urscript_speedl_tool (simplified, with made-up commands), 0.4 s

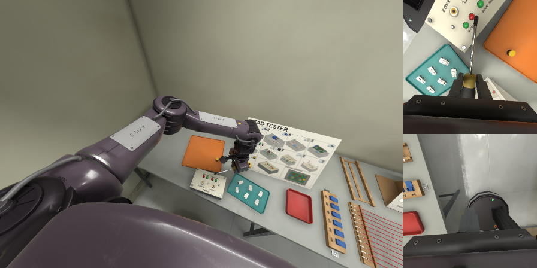R 447 598 -162, 0 100 1, -46 1 -89, 0. L 174 652 304, 1 100 0, -25 1 97, 26. Base. Head 20 50. Camera 755, 0 77 63, 100 0 0

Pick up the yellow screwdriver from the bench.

right: speedl(in_tool([-0.002, 0.001, -0.001, 0.00, 0.00, 0.00]), a=5)
right: rq_move(255)
left: speedl(in_tool([0.003, 0.001, -0.001, 0.00, 0.00, 0.00]), a=5)
left: rq_move(254)
set_base([0.021, 0.114, 0.124])
set_head([0.00, 0.00])
